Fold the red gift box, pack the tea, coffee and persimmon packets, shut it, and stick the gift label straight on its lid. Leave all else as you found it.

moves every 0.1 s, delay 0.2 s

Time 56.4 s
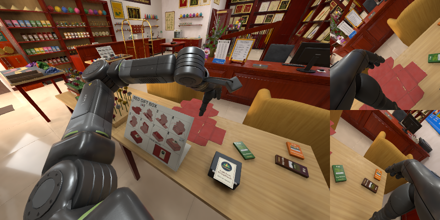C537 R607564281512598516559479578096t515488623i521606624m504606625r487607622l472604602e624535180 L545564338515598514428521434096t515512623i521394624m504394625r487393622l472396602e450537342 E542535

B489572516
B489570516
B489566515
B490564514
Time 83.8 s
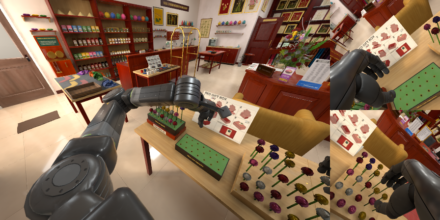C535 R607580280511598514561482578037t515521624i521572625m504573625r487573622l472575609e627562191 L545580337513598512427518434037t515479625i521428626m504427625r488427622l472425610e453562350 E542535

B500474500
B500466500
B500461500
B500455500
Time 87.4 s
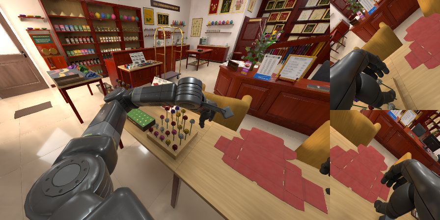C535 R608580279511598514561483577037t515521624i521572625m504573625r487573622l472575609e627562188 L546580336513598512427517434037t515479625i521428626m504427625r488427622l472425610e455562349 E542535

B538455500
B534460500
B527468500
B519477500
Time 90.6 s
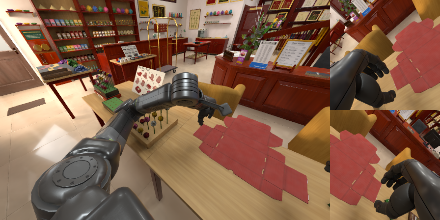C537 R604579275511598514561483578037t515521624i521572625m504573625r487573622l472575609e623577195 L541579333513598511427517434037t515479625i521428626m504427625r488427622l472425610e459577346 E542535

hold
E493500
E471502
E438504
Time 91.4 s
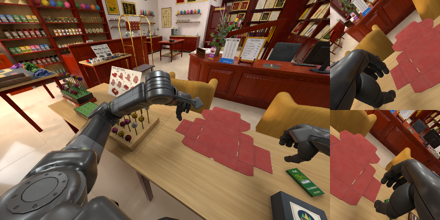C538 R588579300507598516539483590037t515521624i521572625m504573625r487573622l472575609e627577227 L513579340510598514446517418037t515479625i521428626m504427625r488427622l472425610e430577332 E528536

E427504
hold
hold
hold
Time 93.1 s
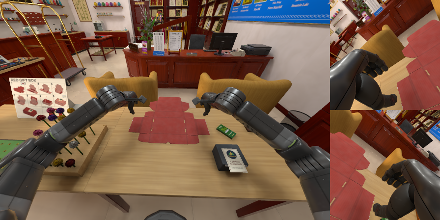C540 R554596363502596528506472596051t515514624i521580625m504580625r487581622l472583609e611585281 L460596368500596528498528404052t515487625i521420626m504419625r488419622l472417610e397586291 E502538

R510529545507505500500e484510507 L496528547506495500500
R509531544506504500500e483509509 L497530545506495500500
R509532543506504500500 L497532545506496500500
R509533542506504500500 L497533543506496500500
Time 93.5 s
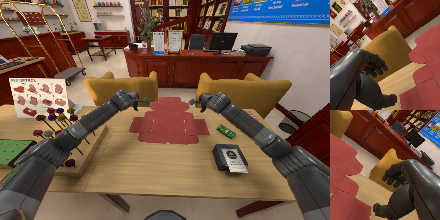C540 R558607382505594535511465593051t515514624i521580625m504580625r487581622l472583609e605590284 L459607387498594535504535406053t515487625i521420626m504419625r488419622l472417610e403590294 E502538

R508534541506504500500 L497534542506496500500
R508536540505504499500 L498536540506496500500
R508538538505504499500 L497538540506496500500
R507536535505504500500 L498536537505496500500
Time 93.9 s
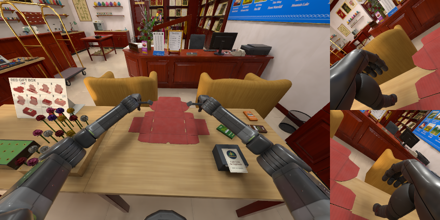C540 R562620398507591541515459590051t515514624i521580625m504580625r487581622l472583609e597594288 L458621404496591541508541409053t515487625i521420626m504419625r488419622l472417610e413594297 E502538

R505524522 L499523523
L500509509
hold
R499497498
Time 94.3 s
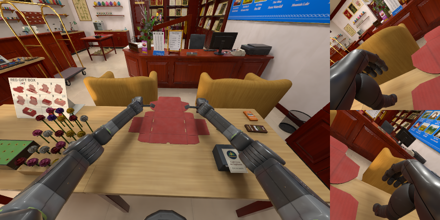C540 R564633410509589544519455587051t515514624i521580625m504580625r487581622l472583609e584596292 L457633416494589544512545411053t515487625i521420626m504419625r488419622l472417610e428595301 E502538

L500498499501500500500
hold
hold
hold
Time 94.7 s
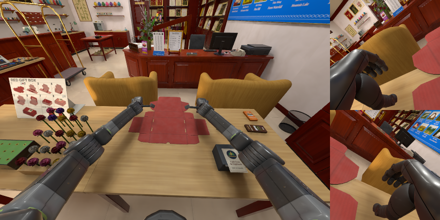C540 R564633410509589545519454587051t515514624i521580625m504580625r487581622l472583609e584596293 L457633417494589546512546412053t515487625i521420626m504419625r488419622l472417610e428595301 E502538

R500515498 L500515498
R499530498 L499530497e511506499
R499532498 L500532497
R499516499 L500516499
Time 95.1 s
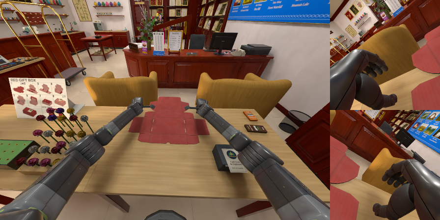C540 R564636410509589545519454587051t515514624i521580625m504580625r487581622l472583609e583597293 L457637417494589545512546412053t515487625i521420626m504419625r488419622l472417610e429596301 E502538

R499508498 L500508498
R499507497 L501506497
R496504495 L503504494
R493501492 L504504491
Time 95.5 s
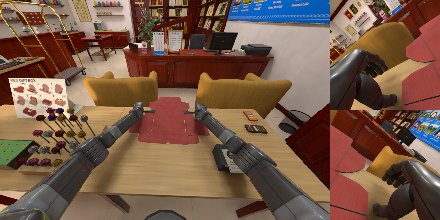C540 R564644410509589545519454587051t515514624i521580625m504580625r487581622l472583609e580600293 L457644416494589546512546412052t515486625i521420626m504419625r488419622l472417610e432598301 E502538

R488501486499500500500e507505495 L498503484498500500500
R485501481497500500500t500497501 L490502476497500500500t501506500
R484501477496500500500t500496501 L483502470496500500500t501508500
R484501476496500501500t500494501 L482502468496500500500t500509500
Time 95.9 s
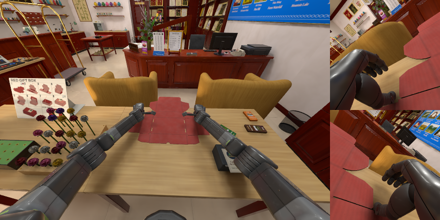C540 R561645407509589544519455587048t515517624i521580625m504580625r487581622l472583609e580601291 L457645412494589545512545411047t515481624i521420626m504419625r488419622l472417610e430600299 E502538

R485501475496500501500t500493500 L483502468496500499500t499509500
R485502475496500501500t501492500 L485503467496500499500t499509500e469503482
R486502474496500501500 L485503466495500500500t498509500e469501482
R487502473495500501500t501492500 L486503464495500500500e470500481
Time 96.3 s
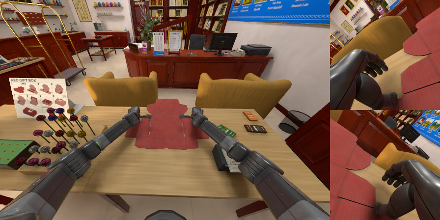C540 R555645398508591540519460589048t514517624i521580625m504580625r487581622l472583609e584604288 L451645401495591541512541410050t517484624i521420626m504419625r488419622l472417610e417604292 E502538

R488503473495500501500t501492501 L487504464495500499500
R489503472495500500500t501492501 L488504463495500499500t497509501
R490503471495500501500t501492501 L489504462494500500500
R491504469494500501500e510505491 L489504460494500500500
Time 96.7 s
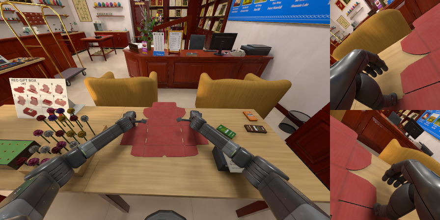C540 R550645388507594535520465591050t515515624i521580625m504580625r487581622l472583609e587607285 L446645388496593535513536407051t516485624i521420626m504419625r488419622l472417610e405604285 E502538

R492504469494500501500t500492500e510504491 L490505459494500500500t497509500
R492504469495500501500e509504490 L491505459494500500500t497509500
R493504467495500501500 L493505457494500500500
R494505466494500501500 L494505456494500500500t498510500
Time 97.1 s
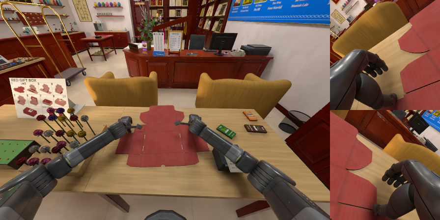C540 R546645377506596528520471594052t515513625i521580625m504580625r487581622l472583609e591609281 L442645373497596529513529405051t515485625i521420626m504419625r488419622l472417610e395604277 E502538

R495505466494500501500 L495505455494500500500
R495505465494500501500 L495505454494500500500e478490478
R497505464494500500500t501495499 L496505452493501499500
R497505463494500500500 L497505451493501499500
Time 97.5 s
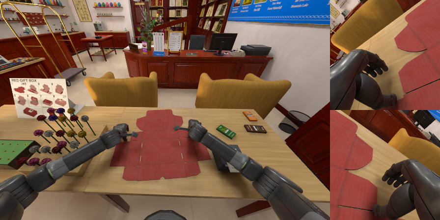C540 R543646365504598521521478595053t515512625i521580625m504580625r487581622l472583609e594611277 L440646357497597522514522404052t514486625i521420626m504419625r488419622l472417610e388602269 E502538

R498504462496500500500e512504486 L499505450t499509499
R498503463t500496500 L499504452
R499502475t500496501 L500503467t500508499
R500499489t500497501 L500500485t500507500
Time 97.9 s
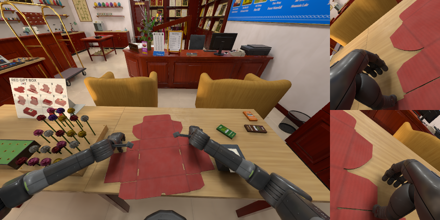C540 R542646350503599516521484596054t515511624i521580625m504580625r487581622l472583609e598613272 L439646339499599516513516402053t514488624i521420626m504419625r488419622l472417610e380597261 E502538

R502486500 L498486498
R504470504t500498500 L497470502t501503501
R503457503t500502500 L498457502t501497501
R501454499t500504500e501484515 L501454499t501493500
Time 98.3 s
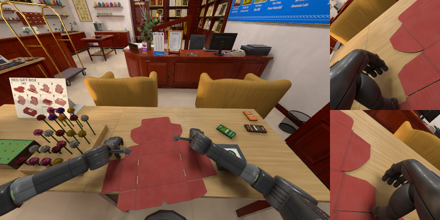C540 R542643346504599515521485597056t515509625i521580625m504580625r487581622l472583609e600613270 L438643333498599515513516402060t514494624i521420626m504419625r488419622l472417610e377595256 E502538

R499454497e500484516 L503454498
R499458497e498485516 L504458498t500496500
R498473498 L503473498t500498500
R499488499t500501500 L501488499
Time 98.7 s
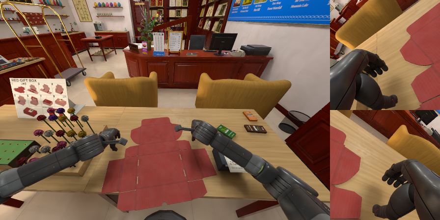C540 R542626346504599515521484596053t515512625i521580625m504580625r487581622l472583609e600608275 L438626333498599516513516402054t515488624i521420626m504419625r488419622l472417610e375589259 E502538

hold
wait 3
R501500500
R501501501 L501500501
hold
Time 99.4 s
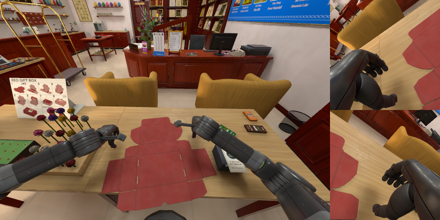C540 R542621346504599515521484597052t515513625i521580625m504580625r487581622l472583609e600605278 L439622333498599515513515402052t515487624i521420626m504419625r488419622l472417610e375587261 E502538

R501500500
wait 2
B498498504
B490493514
B480485529
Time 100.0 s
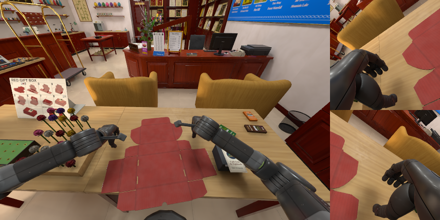C540 R542622346504599515521484597052t515513625i521580625m504580625r487581622l472583609e600605278 L439622333498599515513515402052t515487624i521420626m504419625r488419622l472417610e375587261 E502538

B470476545
B462468559
B455463568
B452461572
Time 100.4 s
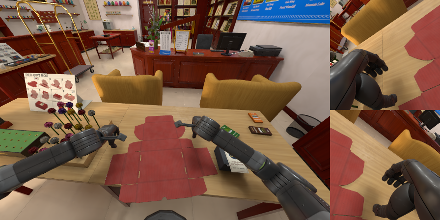C540 R543622345504599515521485597052t515513625i521580625m504580625r487581622l472583609e601605276 L439622332498599515513515402052t515487624i521420626m504419625r488419622l472417610e376587259 E502538

B451459574
B454460573
B457463568
B463470557
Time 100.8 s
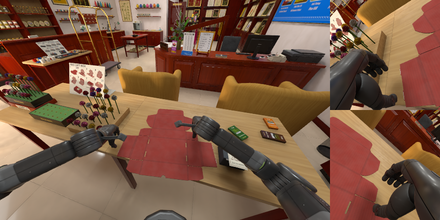C540 R542621347504599515521484596052t515513625i521580625m504580625r487581622l472583609e600605279 L439622333498599516513516402052t515487624i521420626m504419625r488419622l472417610e375588262 E502538

B471477544
L499501503 B480484530
B491493514
hold
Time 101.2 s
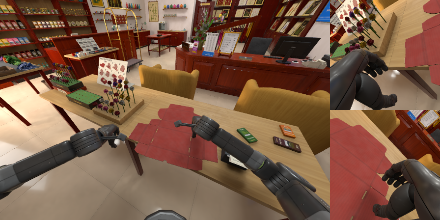C539 R542621347504599515521484596052t515513625i521580625m504580625r487581622l472583609e599606279 L438621334498599516513516402052t515487624i521420626m504419625r488419622l472417610e374587262 E502538

hold
hold
hold
hold
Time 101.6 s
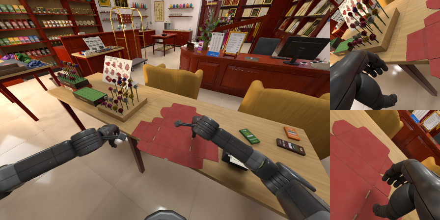C540 R542622347504599515521485597052t515513625i521580625m504580625r487581622l472583609e599605278 L439622333498599515513515402052t515487624i521420626m504419625r488419622l472417610e375588261 E502538

hold
hold
hold
hold
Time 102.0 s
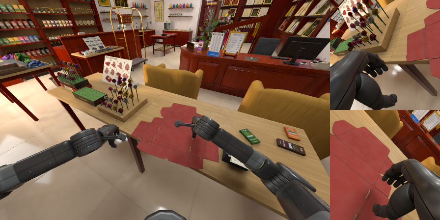C540 R542622346504599515521484597052t515513625i521580625m504580625r487581622l472583609e599605278 L439622333498599515513516402052t515487624i521420626m504419625r488419622l472417610e375587261 E502538

Lt500502500i500497500m500504499r500501500
Lt500509501i498489501m501520490r500512496l500504500
Lt500518500i496481500m501534470r501531481l504527493
Lt500521499i495483499m502531460r502539456l506541476
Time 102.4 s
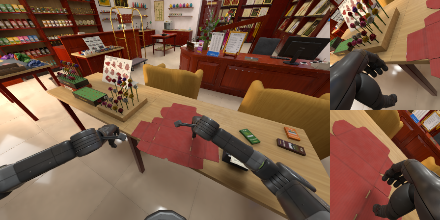C540 R542622346504599515521484597052t515513625i521580625m504580625r487581622l472583609e600605278 L439622333498599515513515402053t515487624i521419626m504420625r488419622l472417610e375587261 E502538

Lt500517498i496486497m501516463r502526452l505537455
Lm501504482r501509466l502517459
Lm501502493
Lm500500496r500499496
